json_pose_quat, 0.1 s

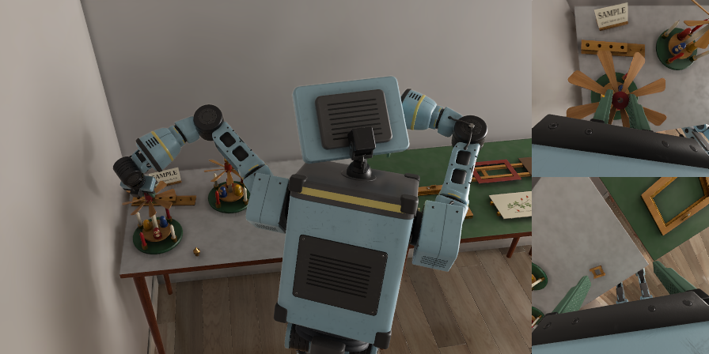R 449 0 316, 0 0 -100, 0 -100 0, 110. L 102 737 225, 45 6 -89, 11 -99 -1, 27. Base. Camera -1053 -118 1462, 72 25 -65, 31 -95 -3
{"right": {"position": [0.449, 0.000, 0.316], "rotation": [0.000, -1.000, 0.000, 0.000], "gripper": 0.110}, "left": {"position": [0.102, 0.737, 0.225], "rotation": [0.018, -0.970, -0.054, -0.234], "gripper": 0.027}, "base": [0.000, 0.000, 0.000]}

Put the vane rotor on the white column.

{"left": {"position": [0.103, 0.737, 0.214], "rotation": [0.017, -0.971, -0.054, -0.234], "gripper": 0.023}}
